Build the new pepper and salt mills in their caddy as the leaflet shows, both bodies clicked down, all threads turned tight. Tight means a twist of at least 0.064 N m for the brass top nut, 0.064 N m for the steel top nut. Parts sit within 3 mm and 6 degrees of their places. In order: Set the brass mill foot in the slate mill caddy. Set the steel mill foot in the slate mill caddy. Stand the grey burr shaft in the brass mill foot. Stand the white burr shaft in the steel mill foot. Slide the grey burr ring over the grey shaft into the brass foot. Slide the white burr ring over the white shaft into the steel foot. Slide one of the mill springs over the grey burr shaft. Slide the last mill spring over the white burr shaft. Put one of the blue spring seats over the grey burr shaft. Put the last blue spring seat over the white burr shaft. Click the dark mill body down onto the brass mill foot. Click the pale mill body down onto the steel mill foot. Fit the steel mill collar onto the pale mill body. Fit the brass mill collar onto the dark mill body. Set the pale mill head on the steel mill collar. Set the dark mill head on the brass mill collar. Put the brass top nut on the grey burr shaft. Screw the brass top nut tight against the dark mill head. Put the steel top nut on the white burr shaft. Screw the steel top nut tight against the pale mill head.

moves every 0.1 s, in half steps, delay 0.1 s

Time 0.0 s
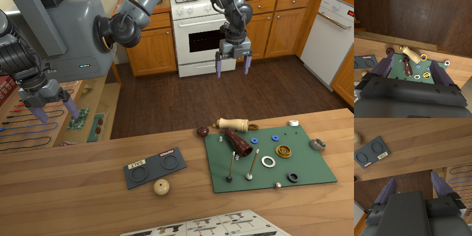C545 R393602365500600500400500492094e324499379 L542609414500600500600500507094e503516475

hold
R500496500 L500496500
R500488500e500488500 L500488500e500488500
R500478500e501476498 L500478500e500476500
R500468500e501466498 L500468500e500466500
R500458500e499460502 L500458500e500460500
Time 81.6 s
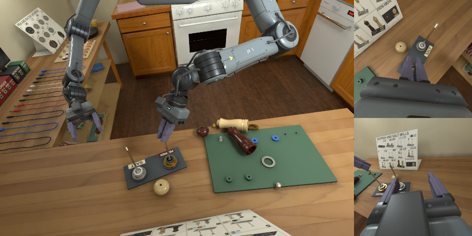C545 R406623364545517412411500455078e370581496 L473629355455580460433500575011e576577410

L500592500
L499590502
L500576500
L503560500
L502542501
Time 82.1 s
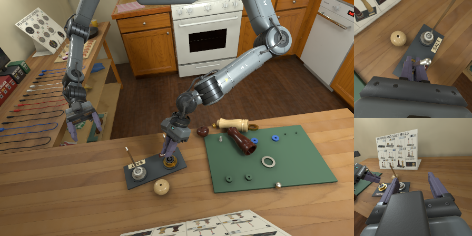C545 R406623364545517412411500455078e370581496 L473652355455580460433500575011e574582415

L499524502500500500512
L500510500
hold
L500500500
hold
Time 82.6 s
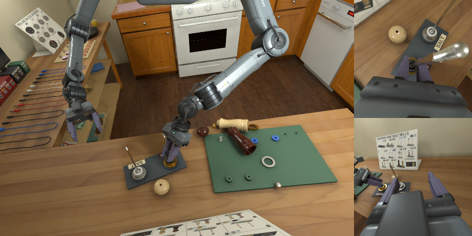C545 R406623364545517412411500455078e370581496 L473657355455580460433500575023e573583416

hold
hold
L512490510
L524482522
L535480526
L543480527499500502505
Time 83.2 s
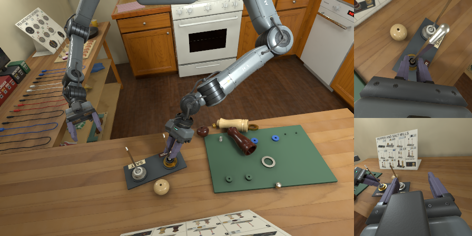C545 R406623364545517412411500455078e370581496 L477654358455580460433500575023e576583417

L566482530499496502500e567480531
L589486536499494502500
L605490539497494503500
L614492538497492503500
L614494538497492503500
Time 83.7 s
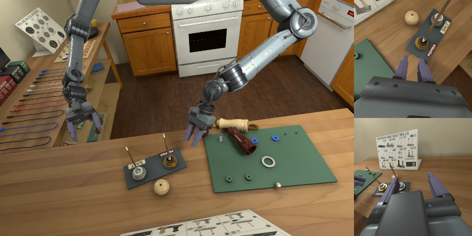C545 R406623364545517412411500455078e370581496 L499650367455578457430500572028e596575425

L609498537496492502500
L596506531497494500500
L575516525499494502500
L547522515
L524524509
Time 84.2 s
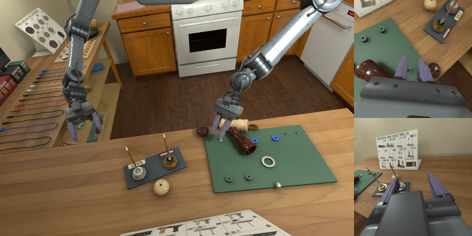C545 R406623364545517412411500455078e370581496 L526652376457577452426500567028e615557435

L509514502
hold
hold
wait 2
L500518500
L502536501
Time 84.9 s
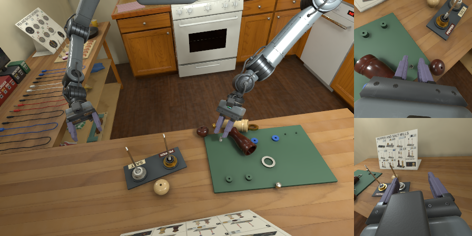C545 R406623364545517412411500455078e370581496 L527654376457577452426500567028e615557435

L500538503
L502530501
L500516500
hold
hold
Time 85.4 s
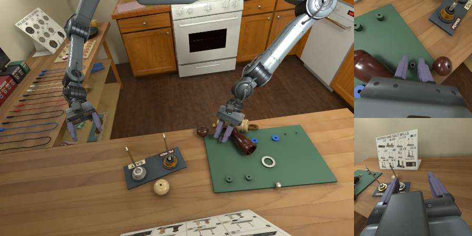C545 R406623364545517412411500455078e370581496 L527662377457577452426500567028e612563436

L500500500500500500472
hold
hold
hold
hold
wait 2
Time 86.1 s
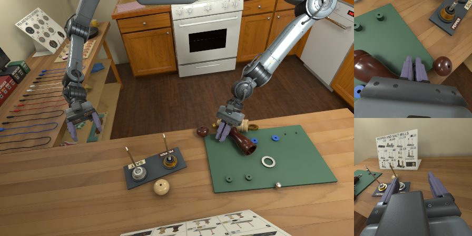C545 R406623364545517412411500455078e370581496 L527662377457577452426500567011e612563436

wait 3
L500482500
L497462500
L490452502500498500500
L475448508500496500500
L455448515500494500500
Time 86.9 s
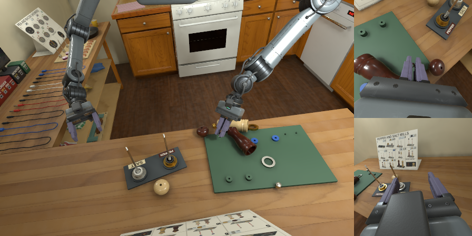C545 R406623364545517412411500455078e370581496 L525654377458577452425500566011e614559436

L437450518500492500500
L417450510500488500500
L403448499500486500500
L395446487499488502500
L392446477500488500500
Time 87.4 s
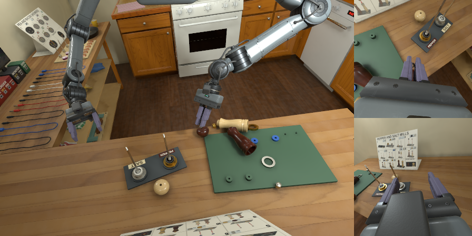C545 R406623364545517412411500455078e370581496 L501638379463576447418500557011e605571433

L393448470500488500500
L394448463500488500500
L395450459500488500500e380568477
L396452454500488500500e373556479
L399456447500488500500e372536471
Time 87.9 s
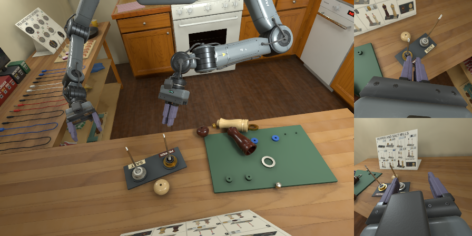C545 R406623364545517412411500455078e370581496 L472624368470577443412500547011e574589426

L403458439500490500500
L414464438500492500500
L427472447500494500500
L451488463499496502500
L469498478499496502500
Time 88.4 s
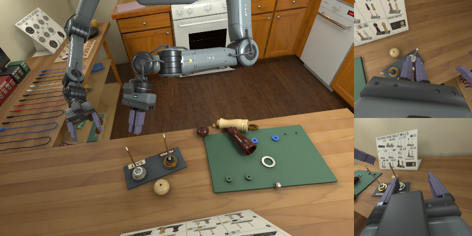C545 R406623364545517412411500455078e370581496 L450616354474577441409500541011e547589416

L488502490
hold
hold
hold
hold
L494500485
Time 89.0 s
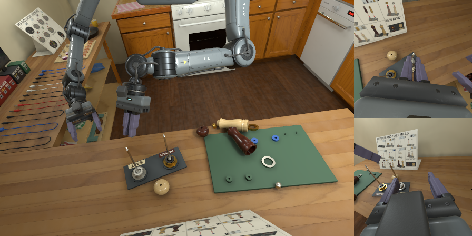C545 R406623364545517412411500455078e370581496 L448616352474576441408500540011e546588415

L487500472
L484500466497500500500
L484502469
L489504476
L491504482
